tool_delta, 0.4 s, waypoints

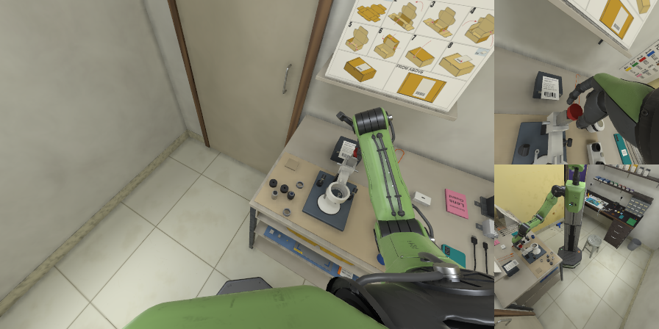R 400 551 447, 1 100 -1, 85 0 53, 7, tips -3 31 125, 34 63 126, 7 44 70, -10 41 62. Base. Camera 801, 0 82 58, 100 0 0

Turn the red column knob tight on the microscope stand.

R500500500500500500493t512509499i492491497m500500500r500500500 B500500500
